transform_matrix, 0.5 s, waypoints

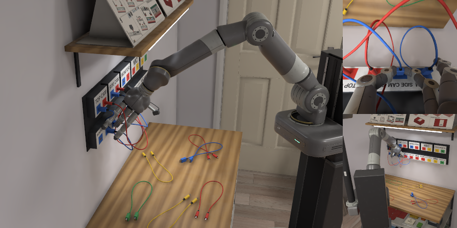R 797 -249 1107, 52 -31 -80, 56 83 5, 13, tips 0 -18 175, 30 94 176, 0 18 178, -30 127 155. Base. Camera 1164 1232 1852, -34 -84 -42, -93 37 1
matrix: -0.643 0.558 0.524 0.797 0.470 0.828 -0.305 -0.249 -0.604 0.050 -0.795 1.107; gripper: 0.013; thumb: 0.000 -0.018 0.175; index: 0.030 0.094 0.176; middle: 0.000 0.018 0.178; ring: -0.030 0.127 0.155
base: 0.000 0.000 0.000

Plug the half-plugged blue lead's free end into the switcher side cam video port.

matrix: -0.643 0.564 0.518 0.801 0.470 0.825 -0.314 -0.252 -0.604 0.042 -0.796 1.107; gripper: 0.000; thumb: 0.000 0.012 0.160; middle: 0.000 -0.028 0.150; ring: -0.030 0.131 0.151
